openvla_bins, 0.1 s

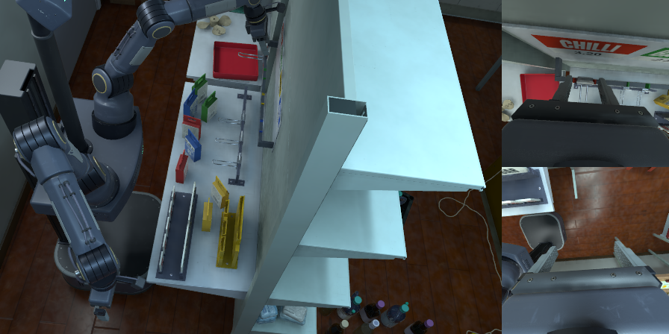R -366 332 1184, -13 54 83, -6 83 -55, 110. L 54 -429 1618, 27 54 80, -7 84 -54, 50. Base. Camera 1436, 13 -54 -83

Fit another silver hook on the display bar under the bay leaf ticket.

128 128 128 128 128 128 255 126 126 119 128 128 128 117 128 128 128
